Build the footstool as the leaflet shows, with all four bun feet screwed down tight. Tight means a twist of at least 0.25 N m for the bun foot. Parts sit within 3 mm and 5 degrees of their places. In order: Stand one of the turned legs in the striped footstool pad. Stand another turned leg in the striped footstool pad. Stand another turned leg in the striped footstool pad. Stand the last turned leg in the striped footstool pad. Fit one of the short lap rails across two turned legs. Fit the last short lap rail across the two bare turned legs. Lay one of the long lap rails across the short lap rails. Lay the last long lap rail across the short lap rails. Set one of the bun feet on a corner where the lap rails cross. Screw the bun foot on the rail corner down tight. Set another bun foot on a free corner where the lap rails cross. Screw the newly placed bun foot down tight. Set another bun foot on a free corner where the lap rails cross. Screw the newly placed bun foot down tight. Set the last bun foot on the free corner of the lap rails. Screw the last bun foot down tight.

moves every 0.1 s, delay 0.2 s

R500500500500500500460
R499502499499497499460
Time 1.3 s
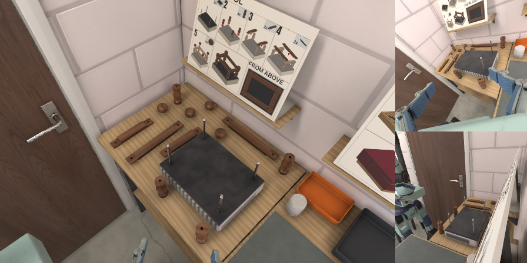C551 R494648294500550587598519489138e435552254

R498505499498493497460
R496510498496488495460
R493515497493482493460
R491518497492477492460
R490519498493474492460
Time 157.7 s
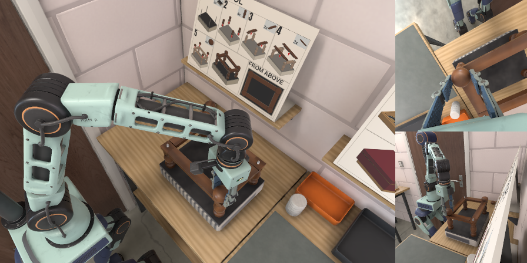C551 R521675339498600500469499595049e436587340

R497499501499555500500
R497499501499555500500
R498499502499555501500
R498499502499556501500
R498499502499555501500
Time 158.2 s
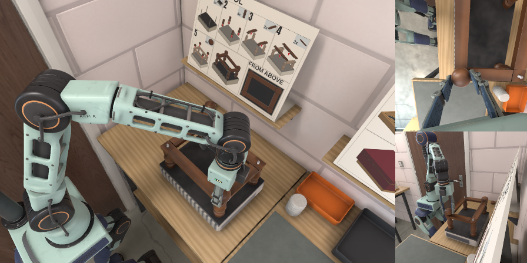C551 R521675339500600502568499574049e435587343

R498499502499555500500
R498499502500555500500e498502512
R498499502500555500500
R498499502500555500500
R499499502500555500500
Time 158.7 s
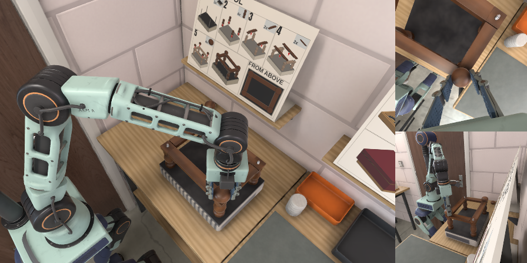C551 R520675339501600502597499477049e434588349

R499499502499555500500
R499499502499555500500
R499499501499552500500
R499499501499534499500
R499499501499513499500
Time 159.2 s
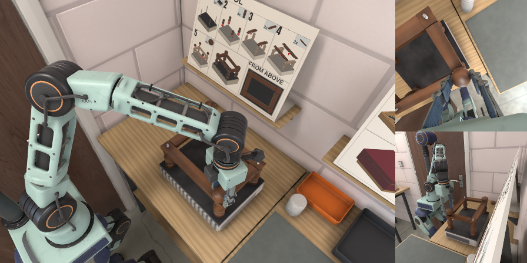C551 R520675339502600501529500404049e435590356

hold
hold
R499499501499487500515
R499499501499473500509
R500499501499459500500
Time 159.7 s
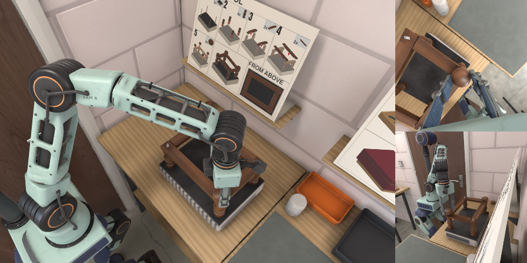C551 R520675339502600500510500401049e434590357

R500500500499449500500
R500500500500444500500
R500500500501443501500
R501500500501442501500
R500500500501443500500
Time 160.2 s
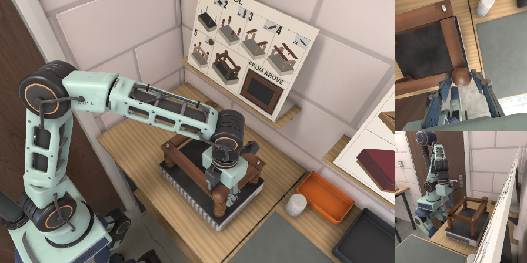C551 R520675339502600501584499445058e434588349

R499500500500443500500
R500500500500442500500
R501500500501443500500
R500500499501443501500
R499500500500443501500
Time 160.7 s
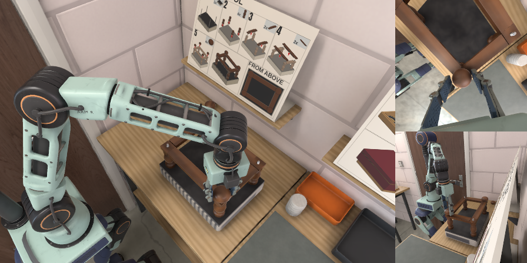C551 R520675339500600502587499550058e435587343

R500500501501442500500
R500500500501443500500
R500500499500443500500
R500500500500444501500
R500500500501442501500
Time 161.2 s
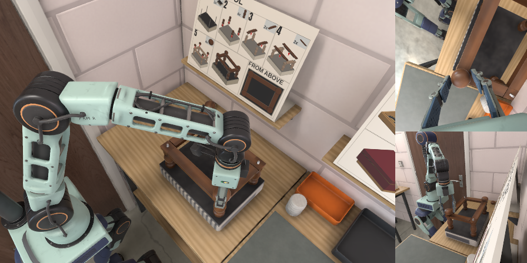C551 R520675339498600501486499599058e436587340

R500500499501443500500
R500499500501443500500
R500500500500443500500
R500501500500443500500
R500500500500443500500
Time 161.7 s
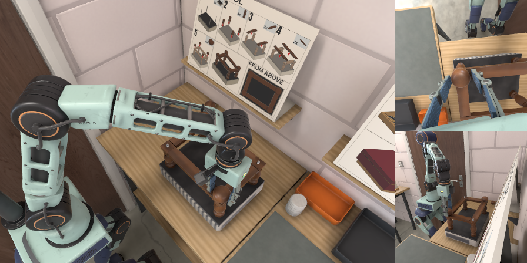C551 R520675339498600499409499542058e436586336

R500500500500443501500
R500500500500443501500
R500500500501447500500e497499498
R500499500501467500500
R500500500500488500500
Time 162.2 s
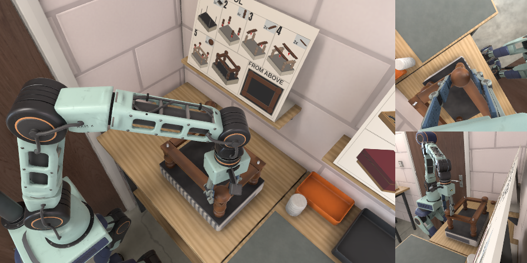C551 R520675339500600497420498440058e435586334

hold
R500500500
R500499500500503500460
R500500500501512500460
R500500500501524499460
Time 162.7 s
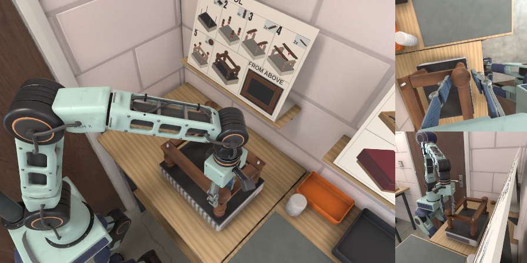C551 R520675339501600498434499425058e434586334

R500500500500539499460
R500500499499552499490
R500500499499556500490
R499500499500558500490
R499500499500558499500
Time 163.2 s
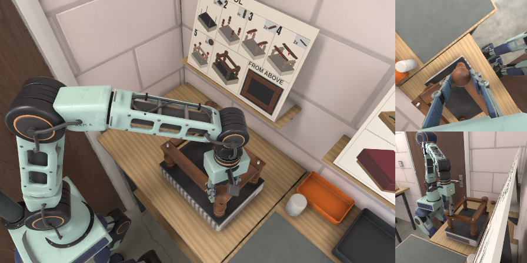C551 R520675339500600498401500484050e435586336

R498500499499557500500
R498500499499558500500
R498500499499557500500
R497500500498557500500
R497500500498558500500
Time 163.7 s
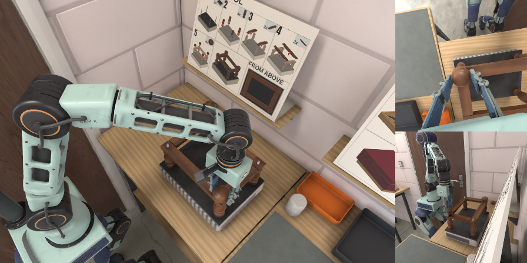C551 R521675339498600500440499580050e436587339

R497500500498557500500
R497500501499557500500
R497500501499557501500
R497500501499558501500
R497500502499557501500e499502512
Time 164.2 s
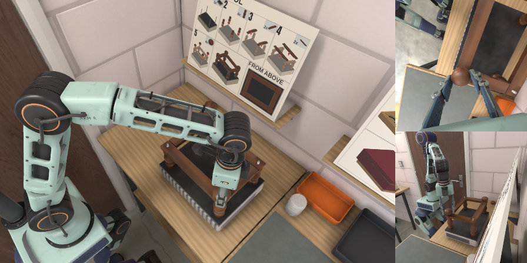C551 R521675339499600501544499590050e435587342

R498500502499558501500
R498500502499556501500
R498500502500557501500
R498500502500557501500
R499500502500557501500
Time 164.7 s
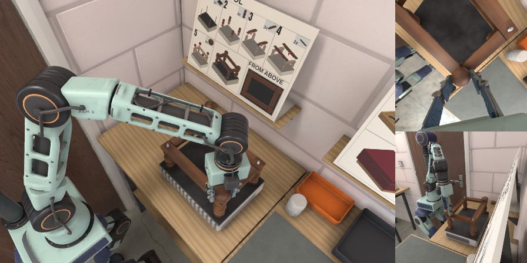C551 R520675338501600502600499502050e434588347

R499500502500557500500
R499500502500558500500
R500500502500558500500
R500500502499553500500
R500500501500533500500
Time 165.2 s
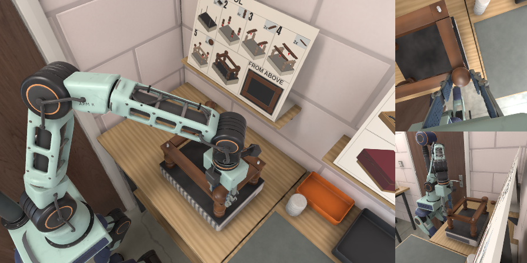C551 R520675339502600501547500412050e434590354

R500499501500511500500
hold
hold
R500500501499488500515
R500500501499474500508
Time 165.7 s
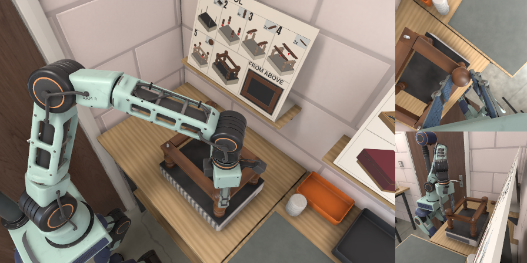C551 R520675339502600500509500400050e434591357

R500500501499459500500
R500500501499447500500
R500500501500443500500
R500500502500442500500
R500499500500442500500
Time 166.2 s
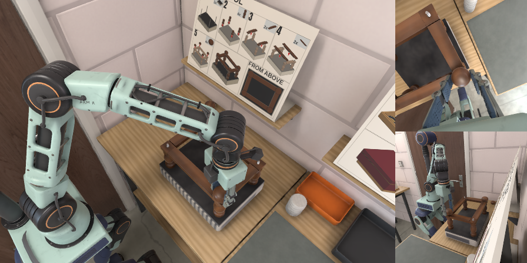C551 R520675339502600501569499428052e434588350

R500499499501442500500
R500500500501443501500
R500500500500443500500
R500501500500443500500
R500500499501443501500
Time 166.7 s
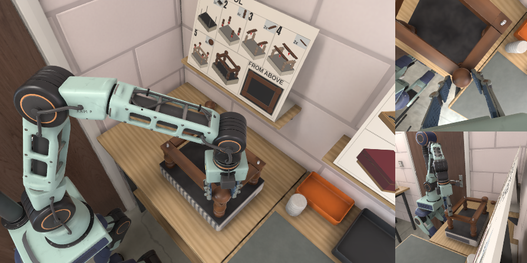C551 R520675339500600502596499529058e434587344

R500500500501443501500
R500500500501443500500
R500500500500443500500
R500500500500442500500
R500500500501442501500
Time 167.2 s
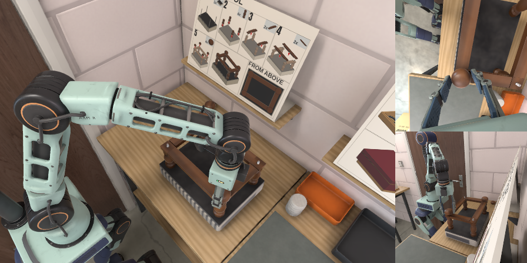C551 R520675339499600502518498598058e436587340

R500500500501442501500
R500500499500442500500
R500500500500443500500
R500500500501443500500e499499498
R500500500501443500500
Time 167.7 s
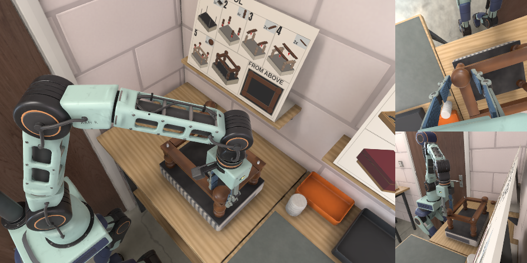C551 R520675339498600499421499561058e436587337

R500500500500442500500
R500500500500442500500
R500500500500443501500
R500500499500447501500
R500500500501467500500
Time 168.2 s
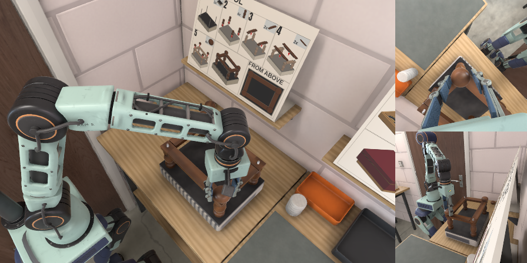C551 R520675339500600498409499458058e435586335

hold
R500500500500499500500
hold
R500500500500502500460
R500499500500512499460
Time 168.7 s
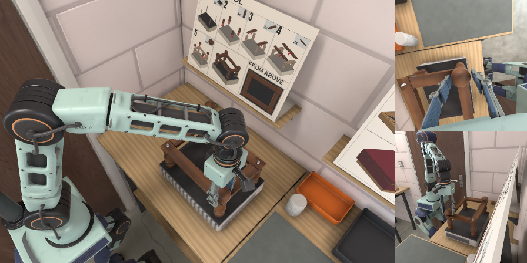C551 R520675339500600498433499425058e435586334

R500500500501525499460
R500500499500540499460
R500500499500552499490
R499500499499557499490
R499500499499557500490
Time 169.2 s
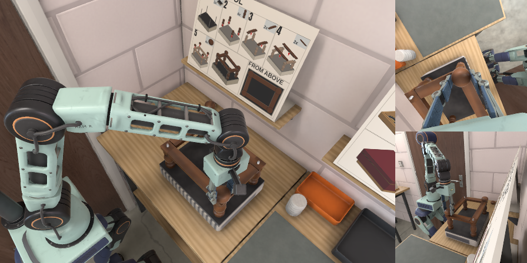C551 R520675339501600498407500464049e435586335

R499500499500557500500
R499500499499557499500
R498500499499557500500
R498500499499558500500
R498500500499558500500
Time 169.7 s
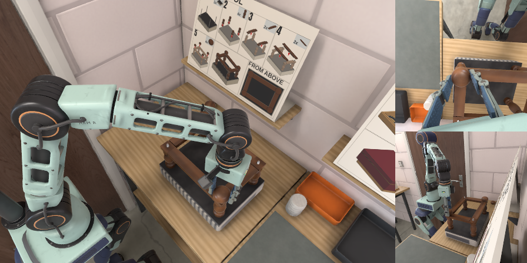C551 R521675339498600499432499573049e436587338

R498500500499557500500
R498500500498557500500
R497500500498557500500
R498500501498556500500e498501511
R498500501499558501500
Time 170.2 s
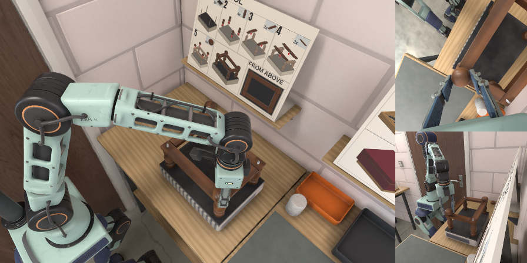C551 R521675339499600501524499597049e436587341

R498500501499558501500
R498500502499558501500
R498500502499557501500
R498500502500557501500
R499500502500557501500
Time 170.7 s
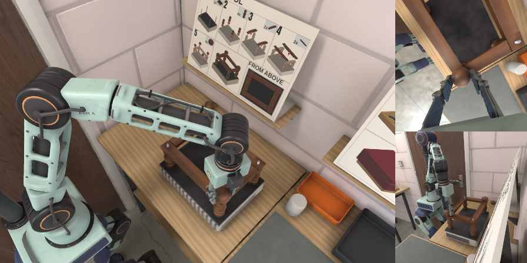C551 R520675339501600502597499523049e435587346

R499500502500557501500
R499500502500557500500
R499500502500558500500
R500500502499557500500e501507520
R500500501499552500500
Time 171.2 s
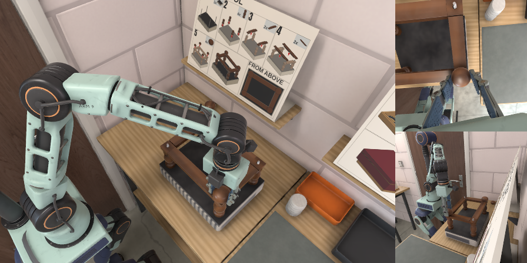C551 R520675339502600501565500424049e434589352

R500500501499533500500
hold
hold
R500499501499500500500
hold
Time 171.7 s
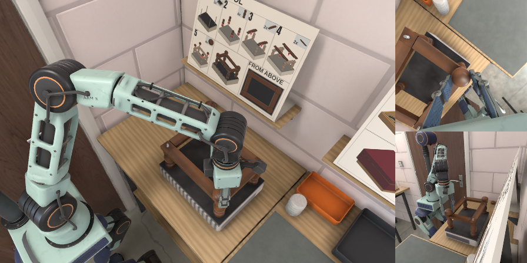C551 R520676339502600501509500400049e435591357

R500500501499498500515
R500500501499488500509
R500500501498475500500
R500499499499460500500
R500500499500448500500
R500500499501444500500
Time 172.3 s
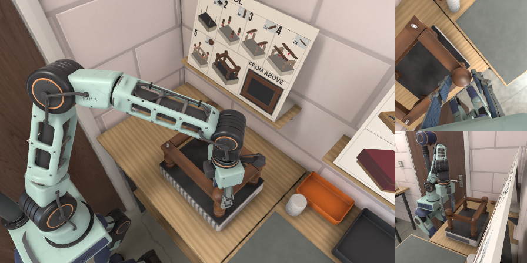C551 R520675339502600500544499410058e434589354

R500500500501443500500
R500500500500442500500
R500500500500443500500
R500500501501443501500
R500500500501443501500
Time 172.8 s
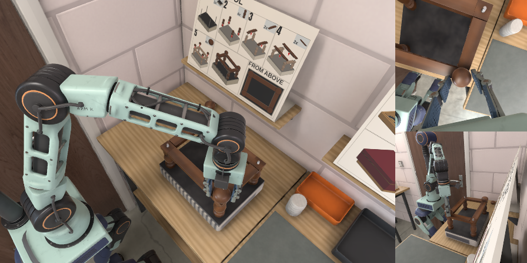C551 R520676339502600502600498498058e434587346

R500500500501443500500
R500499500501443500500
R500500500500443500500
R500501500500444500500
R500500500501443501500
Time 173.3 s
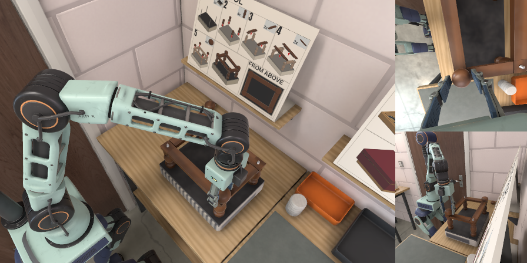C551 R520675339499600502548499588058e435587342

R500499500501442501500
R500500499500443500500
R500500500500443500500
R500500500500443501500
R500500500501443501500
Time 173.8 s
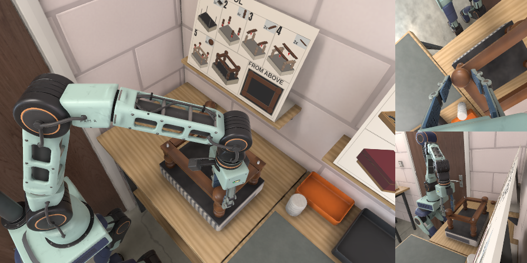C551 R520675339498600500445499583058e436587338

R500500500501444500500
R500500500501443500500
R500500500500443500500
R500501500500442500500
R500500500501442500500
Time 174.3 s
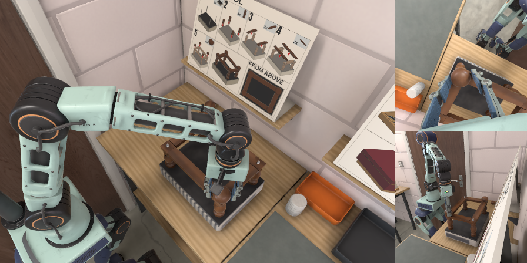C551 R520675339499600498401499490058e436586335

R500500500501447501500
R500500499500468500500
R500500500500489500500
hold
hold
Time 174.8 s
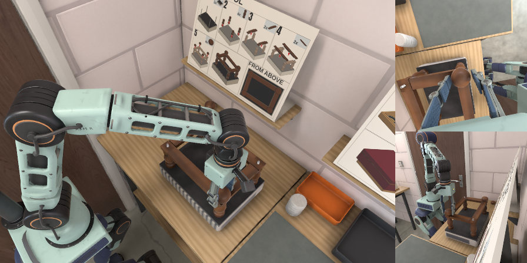C551 R520675339501600498434499425058e435586333

R500500500500512499460
R500500500501526499460
R500500500500540499460
R500500499499551500490e500501509
R499500499500557500490
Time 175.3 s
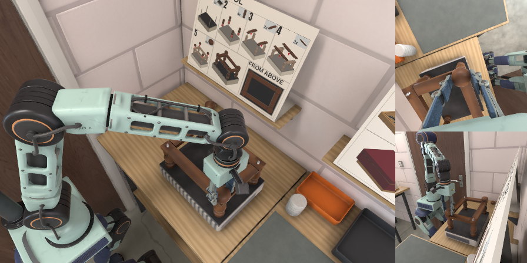C551 R520675339501600498412500453050e435586334

R499500499500558499490
R499500499499558500500
R499500499499557500500
R498500499499557500500
R498500499499558500500
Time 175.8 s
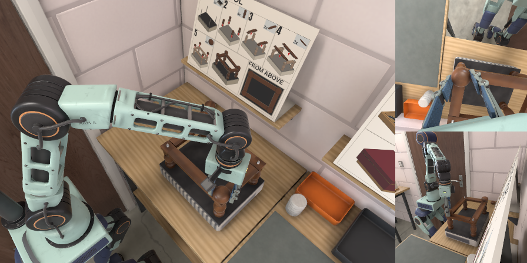C551 R521676339499600499417499556050e436586338

R497500500498558500500
R497500500498558500500
R497500500498557500500
R497500501499558500500
R497500501499557500500
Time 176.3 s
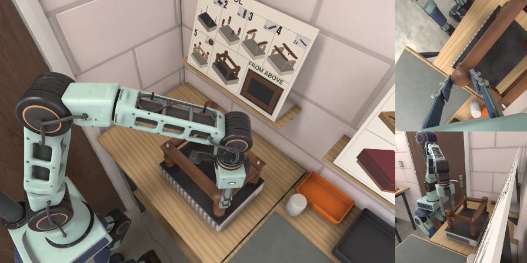C551 R521676339499600501513499599050e436587341

R497500501499557501500
R497500502499557501500
R498500502499557501500
R498500502499557501500
R498500502500558501500e500503514
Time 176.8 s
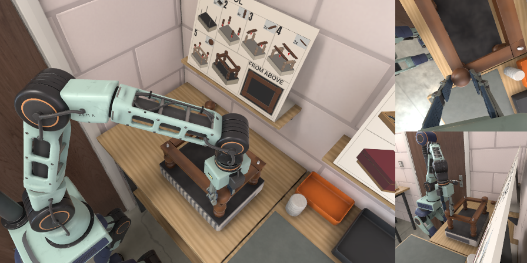C551 R521676338501600502594499534050e435587344

R499500502500557501500
R499500502500557501500
R499500502500557501500
R499500502500558500500
R500500502500558500500
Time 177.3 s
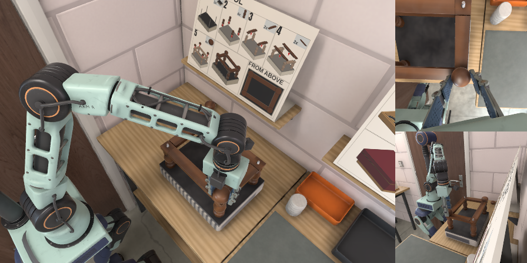C551 R520676339502600501574500432050e434588351

R500500502499554500500
R500499501499533500500
R500499501500511500500
hold
hold
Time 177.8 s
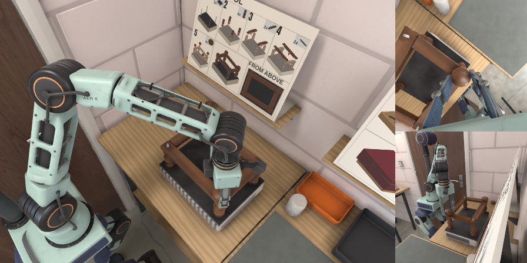C551 R520676339502600500509500400050e434591357

R500499501499488500515
R500500501499474500508
R500500501499459500500
R500500499500448500500
R500500499500443500500
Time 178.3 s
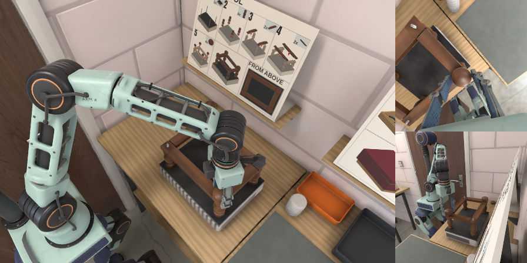C551 R520676339502600500543499410058e434589354

R500500500501443500500
R500500501501444500500
R500499500500443500500
R500500500500442500500
R500500500501443501500
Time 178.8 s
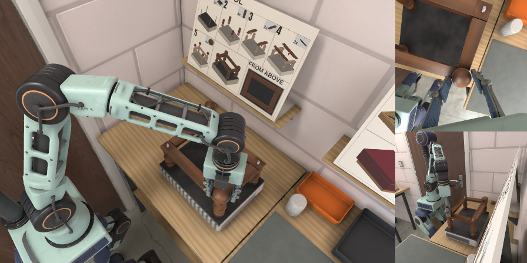C551 R520676339502600502600498497058e434587346

R500500500501444501500
R500500500500443500500
R500500500500442500500
R500500500501444501500
R500500499501443501500
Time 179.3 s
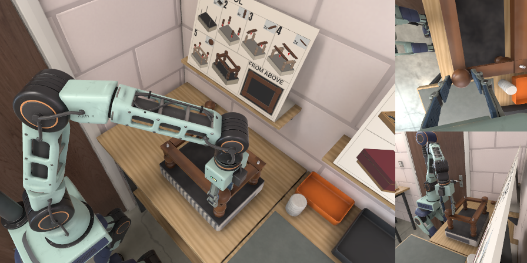C551 R520676339499600502549499587058e435587342

R500500499501443500500
R500500500500443500500
R500500500500442500500
R500500500500443501500
R500500500501444501500
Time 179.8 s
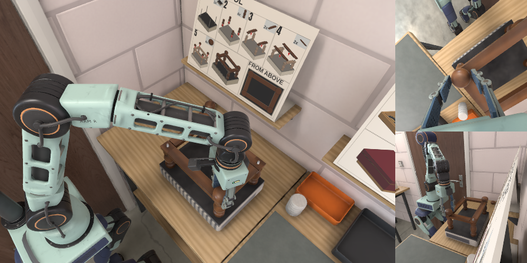C551 R520676339498600500436499577058e436587338

R500500500501443500500
R500500500501443500500
R500500500500442500500
R500501500500443500500
R500500500500443500500
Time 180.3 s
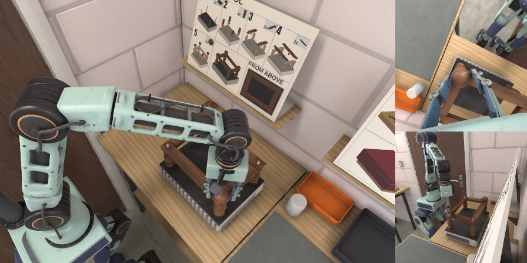C551 R520676339499600498401499490058e436586335

R500499500501447500500
R500500500501468500500
R500500500500489500500
hold
hold
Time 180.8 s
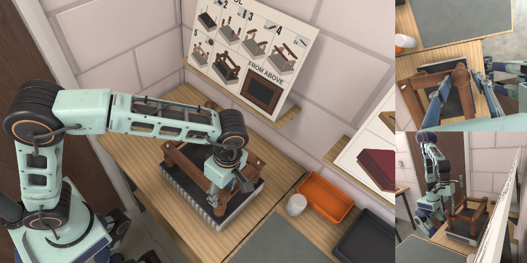C551 R520676339501600498433499426058e435585333

R500500500500512500460
R500500500501526499460
R500500500500541499460
R500500499500552499460e501501509
R500500499500557500490
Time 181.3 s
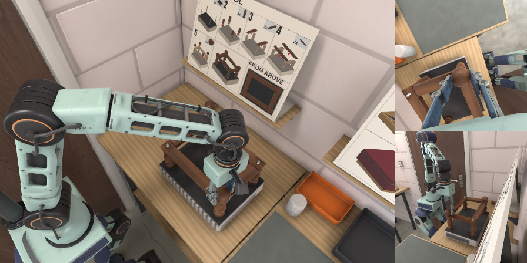C551 R520676339501600498410500455050e435586334

R499500499499558500490
R499500499499558500490
R499500499499558500500
R498500499499557500500
R498500500499559500500
